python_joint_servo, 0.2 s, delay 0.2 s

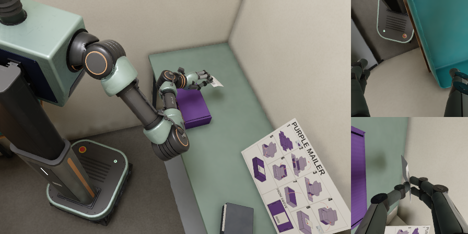R joints -34 50 122 -29 -69 85, 411 -531 182, 63 -67 -40, 37 -20 91, 0, tips 0 -5 145, 12 8 147, -12 8 146. L joints -38 0 138 4 -101 -79, 208 224 66, -2 -6 -100, -18 98 -6, 126, tips 0 87 139, 12 -85 139, -12 -85 140. Torso joints 817. Base. Camera -379 -537 1136, 50 8 -86, 31 -95 10
right.servo_j([-0.595, 0.866, 2.130, -0.504, -1.196, 1.491])
right.gripper.move(0.000)
right.move_thumb(0.000, -0.005, 0.145)
right.move_index(0.012, 0.008, 0.147)
right.move_middle(-0.012, 0.008, 0.146)
left.servo_j([-0.658, 0.004, 2.401, 0.065, -1.763, -1.379])
left.gripper.move(0.126)
left.move_thumb(0.000, 0.087, 0.139)
left.move_index(0.012, -0.085, 0.139)
left.move_middle(-0.012, -0.085, 0.140)
torso.move(0.817)
base.move(0.000, 0.000, 0.000)

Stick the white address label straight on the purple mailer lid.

right.servo_j([-0.597, 0.868, 2.131, -0.504, -1.195, 1.493])
right.move_thumb(0.000, 0.003, 0.141)
right.move_index(0.012, -0.001, 0.143)
right.move_middle(-0.012, 0.001, 0.143)
left.move_index(0.012, -0.086, 0.139)
base.move(0.000, 0.000, 0.002)
